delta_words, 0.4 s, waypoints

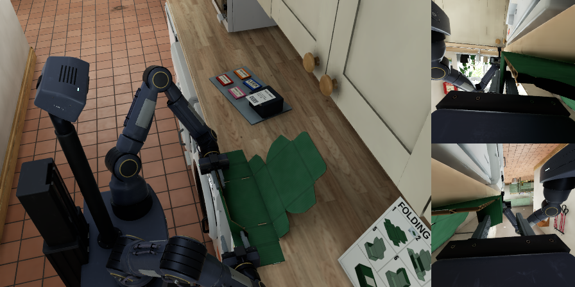R 6 1117 709, -23 18 96, -97 0 -23, 55. L -33 1116 932, 24 17 -96, 97 0 24, 10. Base. Camera 1164, -3 69 72, 100 5 0

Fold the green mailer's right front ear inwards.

R right 12 down 1 away 47 tipaway 0 open 1 L left 1 cw 1 close 10 B500500500
